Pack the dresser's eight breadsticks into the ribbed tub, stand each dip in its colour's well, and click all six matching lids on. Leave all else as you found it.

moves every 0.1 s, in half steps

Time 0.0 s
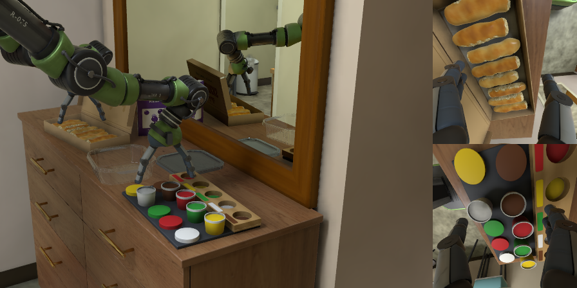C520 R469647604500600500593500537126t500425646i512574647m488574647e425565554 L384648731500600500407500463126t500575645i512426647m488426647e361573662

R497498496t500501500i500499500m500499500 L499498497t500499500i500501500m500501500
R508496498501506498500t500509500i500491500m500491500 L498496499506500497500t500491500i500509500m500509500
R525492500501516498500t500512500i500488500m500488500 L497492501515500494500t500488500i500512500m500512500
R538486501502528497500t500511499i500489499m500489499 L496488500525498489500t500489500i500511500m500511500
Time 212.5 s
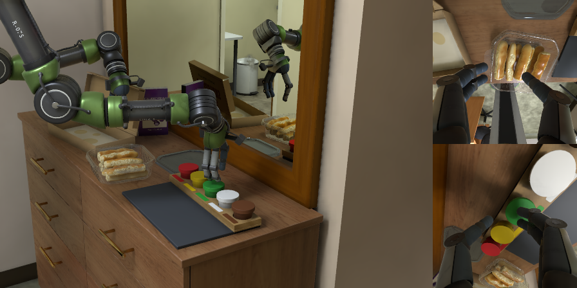C520 R504648612507599516461517410040t500471646i512528647m488528647e408587575 L429632674502600497547496412058t500538646i512463646m488463647e337588666

R496524503
R496520500
R496518500
R496522500
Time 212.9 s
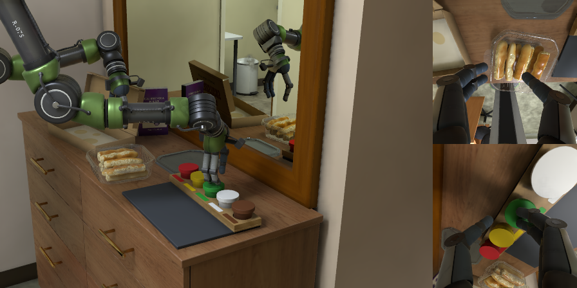C520 R504650612507598516461517410038t500471646i512527646m488526646e408587575 L428631673502600497547496412058t500538646i512463647m488463647e337588666

R497522501m500502501
hold
Ri500503502m500504502
hold
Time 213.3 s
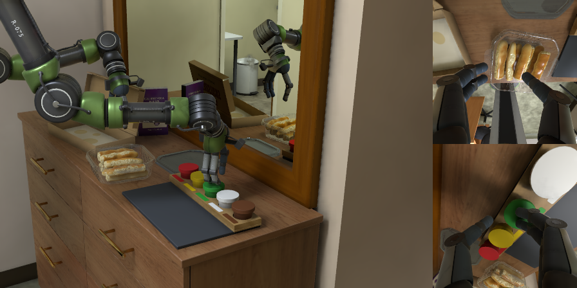C520 R504650612507599515461517410038t500471646i512526645m488526645e409587575 L428631673502600497547496412058t500538646i512463646m488463647e337587666

Ri500504503m500505503
hold
R497508501i500505503m500506503
R497490501
R490474513
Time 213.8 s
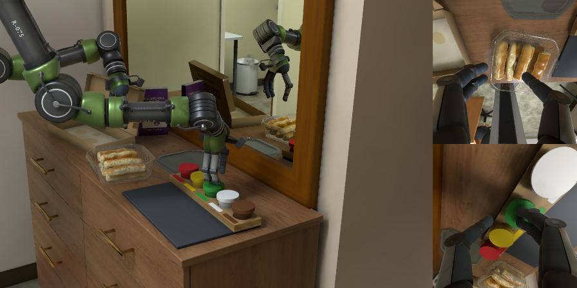C520 R504650612507599515461516410039t500471646i512527647m488527647e409587575 L428632674502600497547496412058t500538646i512463647m488463647e337588666

R477462533i500504502m500506502
R462462556i500501500m500501500
R449474575i500498499m500498499
R450494577m500497499
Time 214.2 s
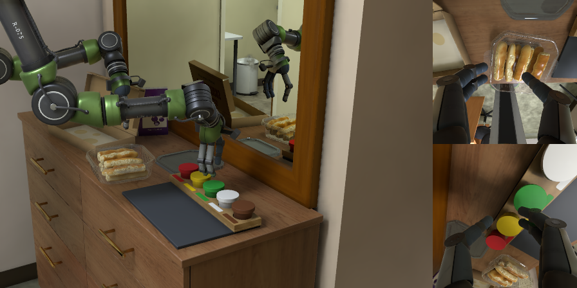C520 R500645619507599516461517410042t500471646i512530648m488531648e404589576 L429632673502600497547496412058t500538646i512463647m488463647e337588666

R460514563i500498499m500497499
R479526538
R489528519
R497526505
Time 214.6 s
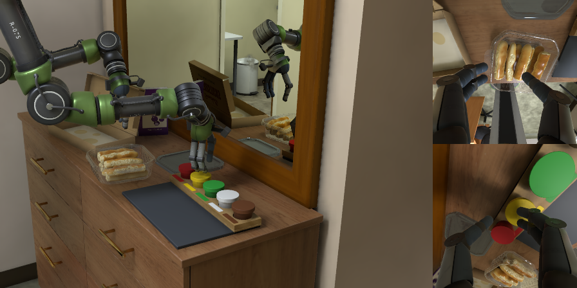C520 R495648628507599516461517410040t500471646i512528647m488528647e402589578 L429632674502600497547496412058t500538646i512463647m488463647e337588666

R497520501
R497518498
R496522500
R496524500
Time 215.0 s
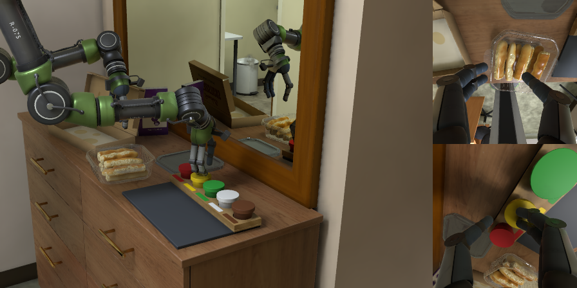C520 R495650628507598516461517410038t500471646i512526646m488526646e402589578 L428631673502600497547496412058t500538646i512463646m488463647e337588666

Ri500502501m500502501
Ri500503501m500503501
Ri500504502m500504502
Rm500505502
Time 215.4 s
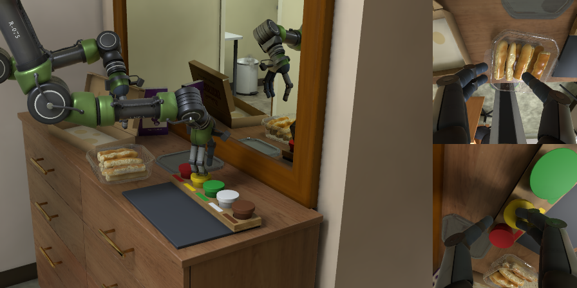C520 R495650627507599515461517410038t500471646i512526645m488526645e402589578 L428631673502600497547496412058t500538646i512463647m488463647e337587666

Ri500505503m500505503
R497516501
R497500501i500506503m500506503
R495480504m500506503
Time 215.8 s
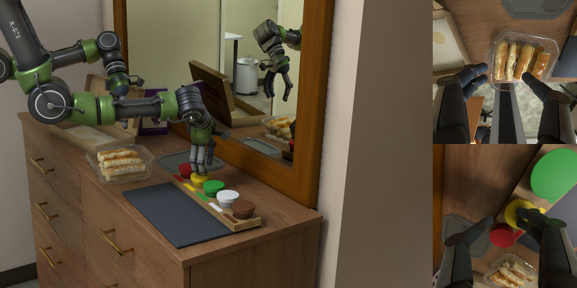C520 R495650628507599515461516410039t500471646i512527646m488527646e403589579 L428632674502600497547496412058t500538646i512463646m488463647e337587666

R483468522
R470460545i500505502
R456468567i500499500m500499500
R448484576i500497499m500497499
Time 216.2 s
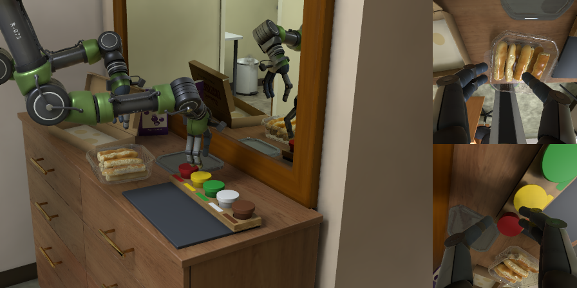C520 R491645635507599516461517410043t500471646i512531648m488531648e399590579 L429632674502600497547496412058t500538646i512463647m488463647e337588666

R455504569i500496498
R469520551m500498499
R484528528
R494528510
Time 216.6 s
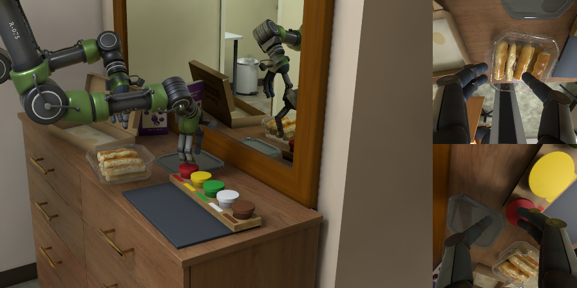C520 R486648643507599516461517410040t500471646i512528647m488528647e397590581 L429632674502600497547496412058t500538646i512463646m488463647e337588666

R496524503
R497520498
R497520498
R496524500
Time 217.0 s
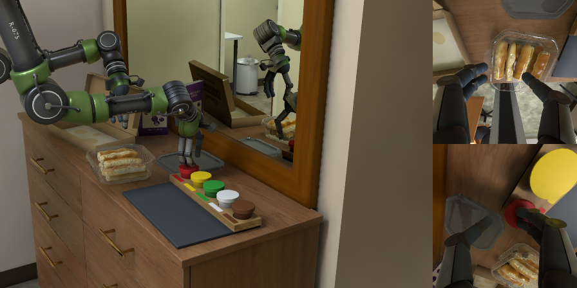C520 R486650643507598516461517410038t500471646i512526646m488526646e398590581 L428631673502600497547496412058t500538646i512463647m488463647e337588666

R497522501i500502501
hold
Ri500503502m500503502
Ri500504502
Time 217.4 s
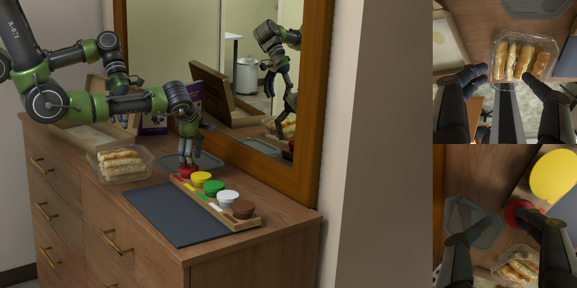C520 R486650643507599515461517410038t500471646i512526645m488526645e398590581 L428631673502600497547496412058t500538646i512463646m488463647e337587666

Rm500504503
Ri500505503
Rm500504503
R496506500t500509500i500494502m500494502 L508496502t500508500i500491500m500492500
R496480500t500504499i500499500m500499500 L519486506t500517500i500483500m500484500
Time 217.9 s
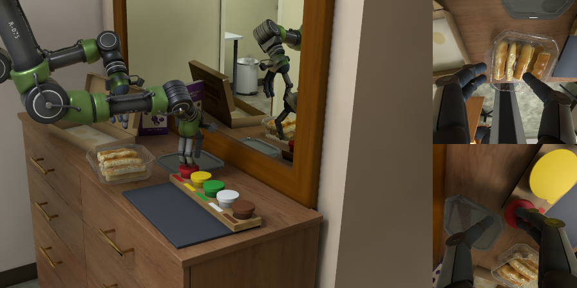C520 R486650643507599515461516409032t500475646i512524647m488525646e398590581 L429631674502600497547496412066t500542646i512459647m488459647e337587666

R500450504503494499500t500515496i500490498m500490498 L536474513500498500500t500524500i500476500m500477500
R507422513503484499500t500525489i500480493m500480493 L549462518t500519500i500480500m500480500
R508408518503470499500t500531484i500474490m500474490 L559452522498496499500m500488499
R509412521504460500500t500494504i500503503m500503503 L563446522
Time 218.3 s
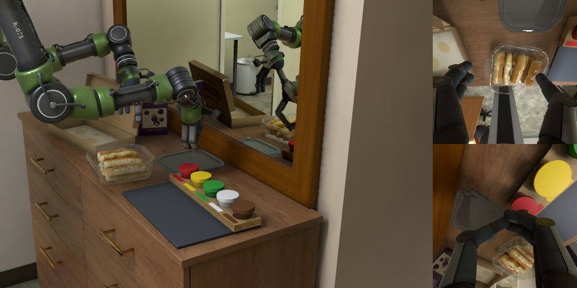C520 R487639646505598517470517406000t500500635i512506640m488506640e400589582 L437626677502600496548496413110t500564646i512437647m488437647e344584668

R511416525504454500500t500490507i500506504m500506504 L569444525498496499500
R515420527504454500500t500484509i500510505m500510505 L570444526501496498500
R517422528502454501500 L572446527501496498500
R516424529502454501500 L572446527501496498500
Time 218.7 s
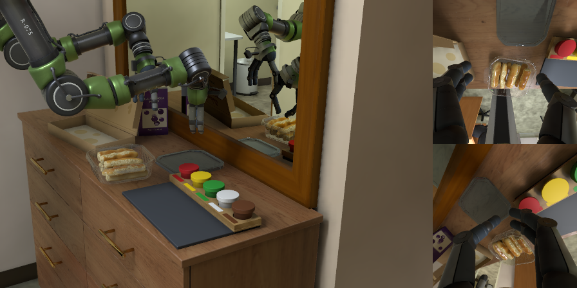C520 R490626650501598519495519402016t500483645i512516646m488516646e409586586 L449617681502600496550496414111t500564646i512436647m488436647e356577672

R514424528502452501500 L570446526498496499500
R514422528504452500500 L570444526498496499500
R514420528504452500500 L569444525498496499500
R514420528504452500500 L569444525
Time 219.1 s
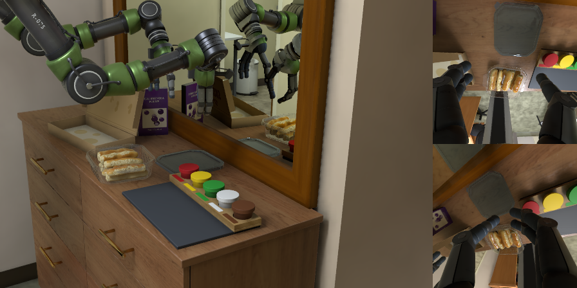C520 R492613655495598521522521405017t500482646i512516647m488517646e420580590 L462608686502600495552495415111t500564646i512436647m488436647e368568676

R514422528503452502500 L569446525501496498500
R514424528502452501500 L566448525499496497500
R512428527502458501500 L558454523
R510438524502464501500 L545460518
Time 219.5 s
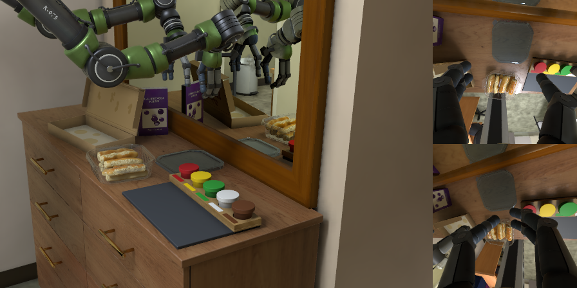C520 R495601659489597520546523414017t500482646i512516647m488517646e431571596 L473600690503600495554494416111t500564646i512436647m488436647e378555680

R505456516502474501500 L530472512501498498500
R500474509
L502492501
hold
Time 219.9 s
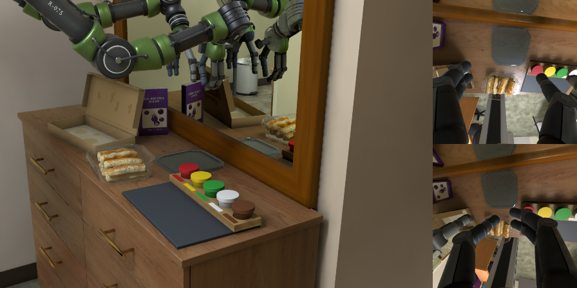C520 R496597661487597519553523419017t500482646i512516647m488517646e435566599 L476597691503600496554495416111t500564646i512436647m488436647e382550681

hold
hold
hold
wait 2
L494496499
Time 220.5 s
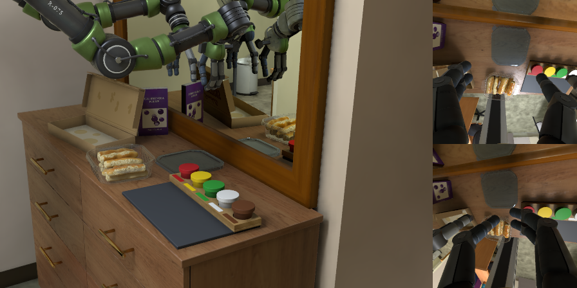C520 R496597661487597519553523419017t500482646i512516647m488517646e436566599 L476597691503600496554495416111t500564646i512436647m488436647e382550681

hold
hold
L496498500
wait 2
R497500501 L496500500
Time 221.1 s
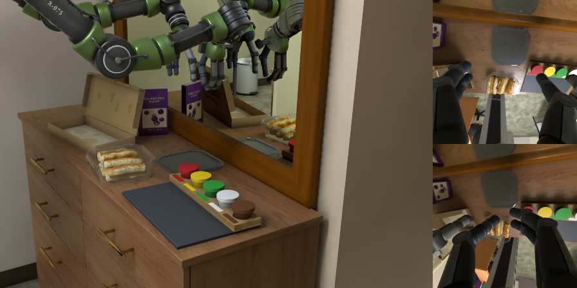C520 R496597661487597519553523419017t500482646i512516647m488517646e436566599 L476597691503600496554495416111t500564646i512436647m488436647e382550681

R497508501e505506503 L496508500e505500503
R496520500e503518502 L496520500e505512503
R496534500e503534502 L496534500e505528503
R496546500e503544502 L496546500e505538503
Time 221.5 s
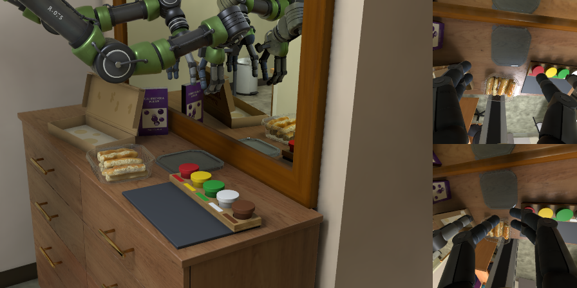C520 R496601661487597519553523419017t500482646i512516647m488517646e436568599 L476601691503600496554495416111t500564646i512436647m488436647e382552681

R497558501e503550502 L496560500e505544503
R497564501e502552501 L496564500e503546502
R497560501e503550502 L496560500e505546503
R496556500e503550502 L496554500e505546503
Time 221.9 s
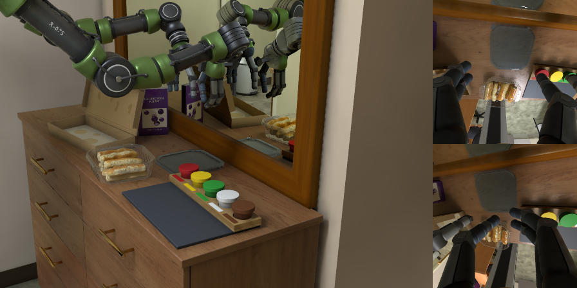C520 R496612661487597519553523419017t500482646i512516647m488517646e435577599 L476612691503600496554495416111t500564646i512436647m488436647e382561681

R496548500e503550502 L496548500e505546503
R496550500e503550502 L496550500e505546503
R496550500e505550503 L496552500e505546503
R497550501e505550503 L496550500e505546503
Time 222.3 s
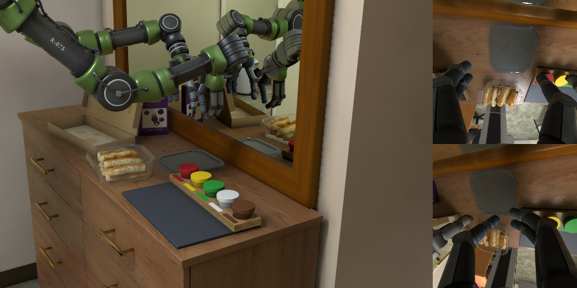C520 R496620661487597519553523419017t500482646i512516647m488517646e435586599 L476620691503600496554495416111t500564646i512436647m488436647e382570681

R497552501e505550503 L496552500e505546503
R497552501e503550502 L496552500e505546503
R496554500e503550502 L496554500e504546505
R496552500e503550502 L496552500e504546505
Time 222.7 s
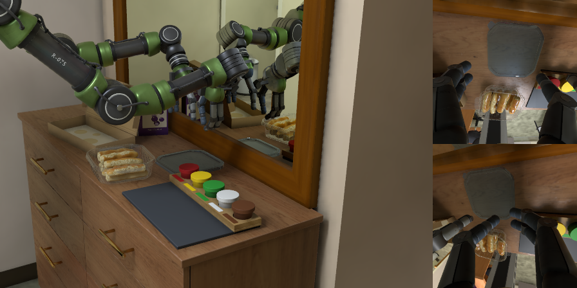C520 R496629661487597519553523419017t500482646i512516647m488517646e435595599 L476629691503600496554495416111t500564646i512436647m488436647e382579681

R496550500e503550502 L496550500e504546505
R497550501e503550502 L496550500e505546503
R497550501e505550503 L496550500e505546503
R497550501e505550503 L496550500e505546503
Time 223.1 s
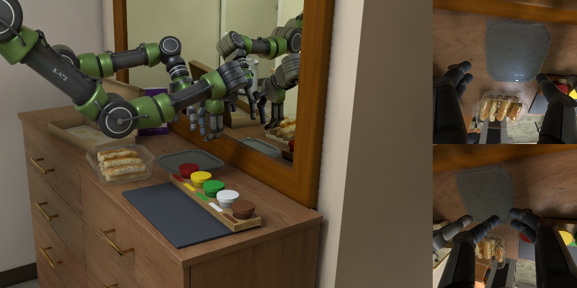C520 R496638661487597519553523419017t500482646i512516647m488517646e435604599 L476638691503600496554495416111t500564646i512436647m488436647e382588681

R497552501e503550502 L496552500e505546503
R496548500e503550502 L496548500e505546503
R496538500e505548503 L496540500e505544503
R496526500e505534503 L496526500e505532503
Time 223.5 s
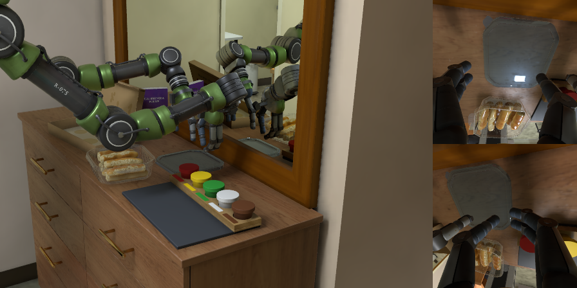C520 R496646661487597519553523419017t500482646i512516647m488517646e435613599 L476646691503600496554495416111t500564646i512436647m488436647e382597681

hold
hold
hold
R496530500 L495530502
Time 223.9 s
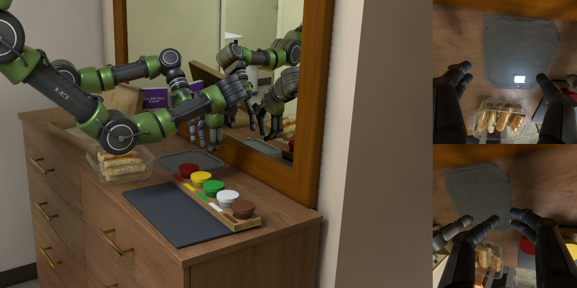C520 R496647661487597519553523419017t500482646i512516647m488517646e436615599 L476647691503600496554495416111t500564646i512436647m488436647e382599681

R496560503501498498500 L494560503499498502500
R496584503 L493584505
R496582503 L493584505
R495568502 L494570503
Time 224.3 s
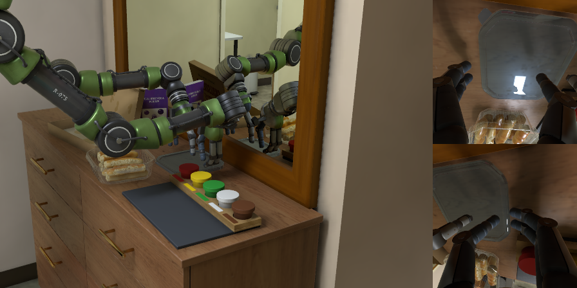C520 R496660661487597520554524419017t500482646i512516647m488517646e434617599 L476660691502600495555495417111t500564646i512436647m488436647e382599681

R495552502 L496552500
R493530505 L497530496
R492514507 L500514491
R490504510502500501500 L501502489499500497500
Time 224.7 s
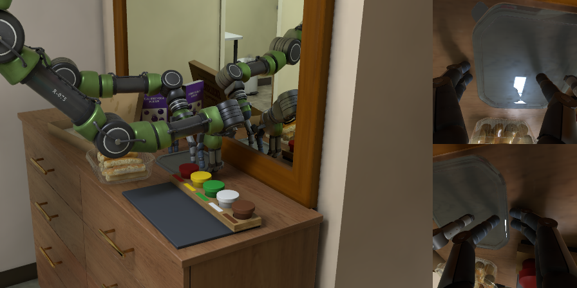C520 R495665662488597520554523419017t500482646i512516646m488517646e433617599 L476665691503600496555495417113t500564646i512434646m488435646e383598681

R490502510505500503500 L501500489495500497500i500502500
R493500508513500510500 L499496493490500494500
R496500503522500514500i500501501m500501501 L497492496483500490500
R498498499529500518500 L496488500478500486500i500504501m500503501
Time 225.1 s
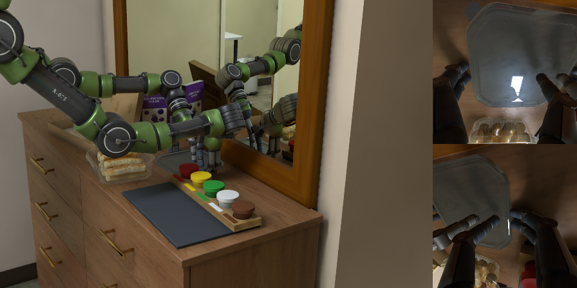C520 R494664663483595527553532421017t500482646i512517647m488517646e434617598 L477664690506599490555489417114t500564646i512433646m488433646e382598682

R499498497534500521500i500501501 L495486502475500484500i500505501
R499500497536500522500i500501500 L493486501475500484500i500506502m500505502
R499498497533500523500 L495486502475500484500i500507502m500506502
R498494499523500515500 L496486500m500507502
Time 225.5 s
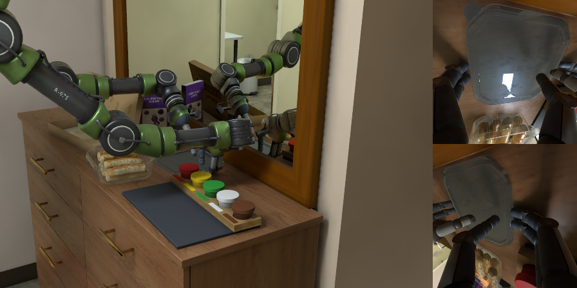C520 R495664663472585543547552429018t500482646i512518647m488517647e438615595 L476661690514597478554474420115t500565646i512433646m488432646e379602685

R496484500 L497482498488500493500i500508502m500508502
R495468502 L496466495m500508502
R494448503i500498500m500498500 L496446495i500508502
R494422503 L496420495m500508501
